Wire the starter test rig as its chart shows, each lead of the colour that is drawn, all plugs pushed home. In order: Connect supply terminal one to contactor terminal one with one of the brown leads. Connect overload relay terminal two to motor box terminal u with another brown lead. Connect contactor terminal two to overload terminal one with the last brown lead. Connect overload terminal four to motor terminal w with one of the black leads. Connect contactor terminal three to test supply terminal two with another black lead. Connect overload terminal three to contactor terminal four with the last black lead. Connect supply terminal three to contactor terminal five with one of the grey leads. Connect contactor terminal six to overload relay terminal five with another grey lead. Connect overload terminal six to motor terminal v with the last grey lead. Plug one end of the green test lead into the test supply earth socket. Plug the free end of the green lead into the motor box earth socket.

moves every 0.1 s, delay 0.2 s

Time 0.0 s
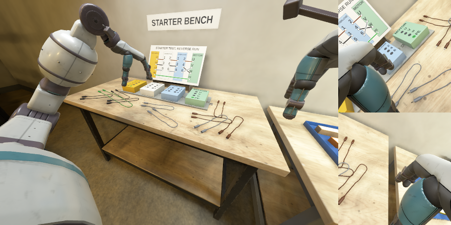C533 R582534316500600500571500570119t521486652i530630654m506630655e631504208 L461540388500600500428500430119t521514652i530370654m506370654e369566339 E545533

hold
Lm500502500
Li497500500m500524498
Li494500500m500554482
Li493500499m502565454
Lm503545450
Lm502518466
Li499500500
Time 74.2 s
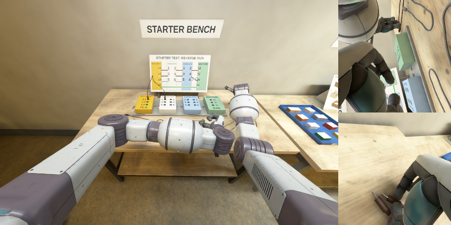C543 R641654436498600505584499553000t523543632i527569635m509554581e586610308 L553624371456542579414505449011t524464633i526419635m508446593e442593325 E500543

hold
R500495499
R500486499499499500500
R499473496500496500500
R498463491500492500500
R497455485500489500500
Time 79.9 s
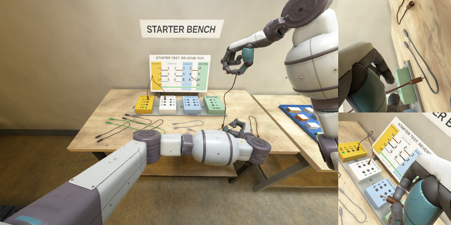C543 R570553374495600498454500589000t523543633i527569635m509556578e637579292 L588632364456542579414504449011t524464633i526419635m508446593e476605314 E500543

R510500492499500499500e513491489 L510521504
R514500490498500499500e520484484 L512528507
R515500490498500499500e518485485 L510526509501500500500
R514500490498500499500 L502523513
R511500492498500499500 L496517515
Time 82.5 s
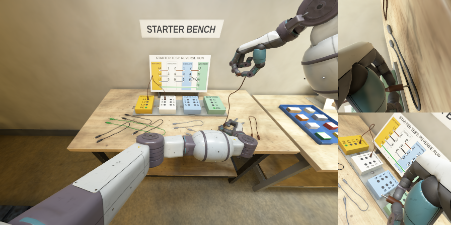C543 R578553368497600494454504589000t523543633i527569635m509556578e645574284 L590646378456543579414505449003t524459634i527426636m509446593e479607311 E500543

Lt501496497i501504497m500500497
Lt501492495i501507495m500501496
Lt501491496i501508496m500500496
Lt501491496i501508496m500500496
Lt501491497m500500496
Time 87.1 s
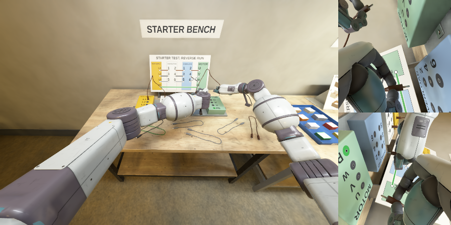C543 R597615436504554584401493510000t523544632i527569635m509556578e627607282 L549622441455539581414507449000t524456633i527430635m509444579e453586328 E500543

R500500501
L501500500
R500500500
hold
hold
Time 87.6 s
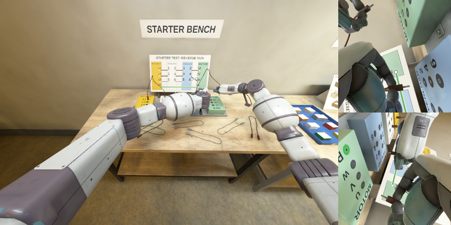C543 R597616436504555584401493510000t523544632i527569635m509556578e627607282 L549622442455539581414507449000t524456633i527430635m509444579e454586328 E500543

L498505501500499497500
L497510503500498494500
L496515504499497493500t503489495
L497513503499497493500
L499511501
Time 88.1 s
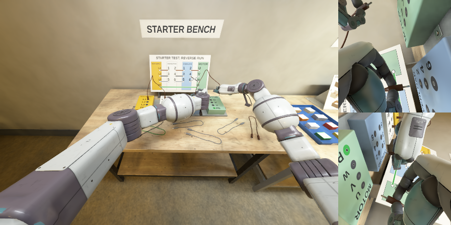C543 R597616436504555584401493510000t523544632i527569635m509556578e627607282 L549624442455541580415510448000t524456633i527430635m509444579e454588327 E500543

L500509500
L500508499
L500509498
L500507499
hold
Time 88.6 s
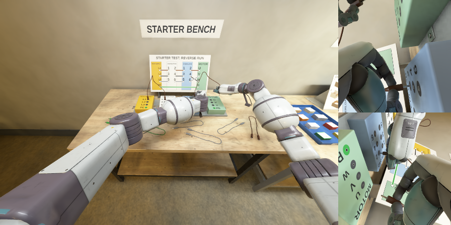C543 R597615436504555584401493510000t523544632i527569635m509556578e627607282 L548630443456544578418515445000t524456633i527430635m509444579e455592326 E500543

hold
hold
hold
L500503500
L500504500
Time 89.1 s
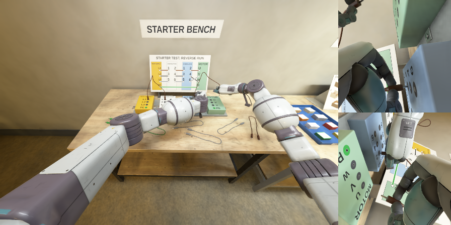C543 R597616436504555584401493510000t523544632i527569635m509556578e627607282 L548631443456544578418515445000t524456632i527430635m509444579e455592325 E500543

L500505500
hold
hold
L499504501500500500500
hold
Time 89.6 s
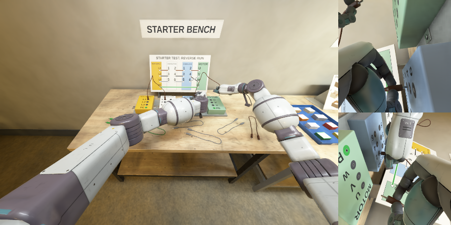C543 R597616436504555584401493510000t523544632i527569635m509556578e627607282 L549631443456544578418515445000t524456632i527430635m509444579e456593325 E500543

L499501500
L499496500
L500490500500501502500
L501484500501501504500e498488506
L503482500501502506500
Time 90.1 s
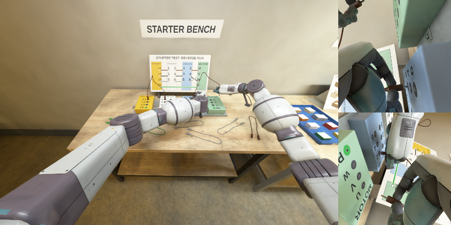C543 R597616436504555584401493510000t523544632i527569635m509556578e627607282 L548630442456544578418515445000t524456632i527430635m509444579e455592325 E500543

L503483500500502507500
L503488500500502505500
L501494500
hold
hold
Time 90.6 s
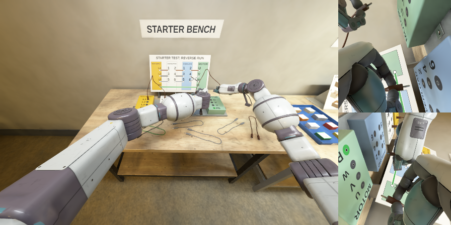C543 R597615436504554584401493510000t523544632i527569635m509556578e627607282 L549623442455539580415508448000t524456632i527430635m509444579e454587328 E500543

hold
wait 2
Rt504512495 L500500499
hold
hold
L500500500
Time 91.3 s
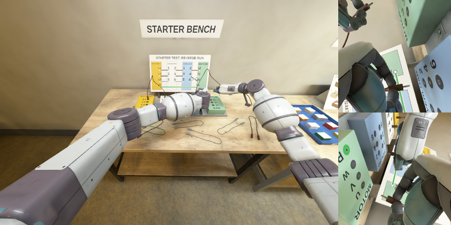C543 R597615436504555584401493510000t523544633i527569635m509556578e627607282 L549623442455539580415508448000t524456632i527430635m509444579e454587328 E500543

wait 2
L499505501499500498500
L498510501499499496500
L497513502499498495500
L499512501499498495500
L499510501
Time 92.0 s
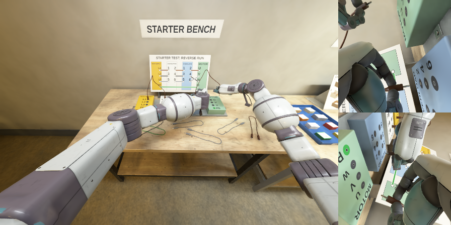C543 R597615436504555584401493510000t523544633i527569635m509556578e627607282 L549625442455541579416510447000t524456632i527430635m509444579e454588327 E500543

L500509500
L500509499
L500509498
L500507498
hold
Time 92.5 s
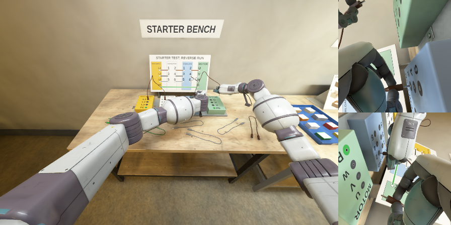C543 R597615436504555584401493510000t523544633i527569635m509556578e627607282 L549630443456544578417513446000t524456632i527430635m509444579e455591326 E500543

hold
hold
hold
hold
L499504500
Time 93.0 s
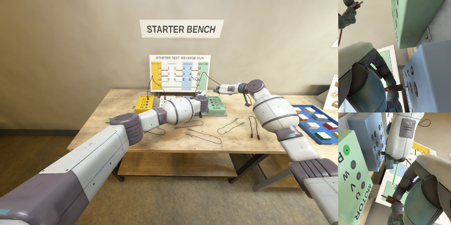C543 R597616436504555584401493510000t523544633i527569635m509556578e627607282 L549631442456544578417513446000t524456632i527430635m509444579e455592326 E500543

L499507500501500499500t505483492i504517490
L499509500t505478489i504521487
L499511500500499499500t505478488i505521486e501502499
L499511500500499499500t505478488i505522486
L499514500
L499516500
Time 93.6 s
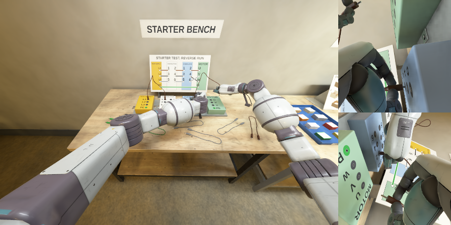C543 R597615436504555584401493510000t523544633i527569635m509556578e627607282 L549632442456543579417515446000t524455632i527430635m509444579e456593325 E500543

L499516501500500500500t506479489
hold
L499512500
hold
hold
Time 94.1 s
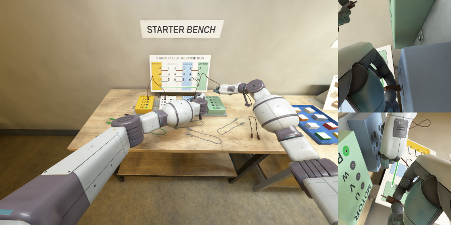C543 R597615436504554584401493510000t523544633i527569635m509556578e627607282 L549635443457544579418516445000t520454631i527430635m509444579e456594325 E500543

hold
L500507500t507482492i504520489
L500503500t505487495i503514493
L500501500t502496498i501505497
L500500501t500500499i500500499
Lt499500499
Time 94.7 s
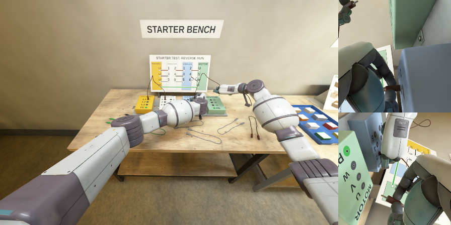C543 R597615436504555584401493510000t523544633i527569635m509556578e627607282 L549635442457545578418516445000t520454632i528429635m509444579e456594325 E500543

L500500500t500500499i499500499
L500499499t500500499i499500500
L501498499t500502500i499498500
L502495497t502508502i499492500m500501504
L503491494t504510503i499490500m500502508
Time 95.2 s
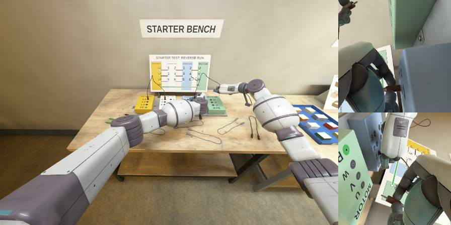C543 R597615436504554584401493510000t523544633i527569635m509556578e627606282 L548634442456544578418516445000t519456631i527428635m509444579e455594324 E500543

L506484488t504506501i499494500m500502509
R499501500500501499500 L508477484500501500500t503501500i500499500m500500507e492492504
R497502502502505499500 L504475482499505500500m500500506
R494504503504511499500 L496477485497510501500
R490506504505515498500 L487485489495514502500m500500502
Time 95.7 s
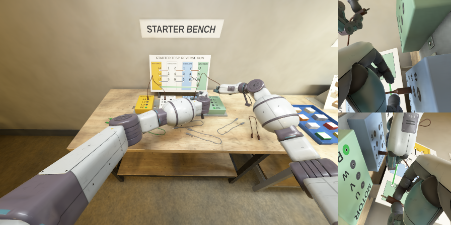C543 R597615436504555584401493510000t523544633i527569635m509556578e627606281 L550629439457544579418516446013t523465633i526418635m509446588e454592325 E500543

R488504505506517498500 L484488493495516502500
R487504506506518498500 L482492495495517502500
R488506506506518498500 L483492496495518501500
R489505507507517498500 L483492496495518501500m500500501e458469505
R490507507507516498500 L482492496494517501500e462464505
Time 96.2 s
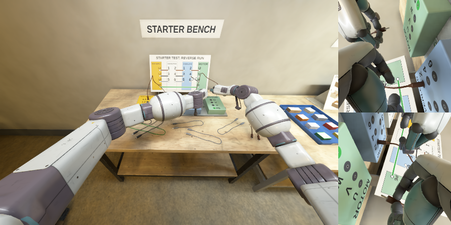C543 R594617439527547584406494533000t523544633i527569635m509556578e625612278 L547619432474548584407510466011t524464633i526419635m509446592e435585328 E500543

R493513508505512498500 L484493497495515501500
R496519509502508499500 L487495497495513501500
R500515507 L493498499497508501500
hold
hold
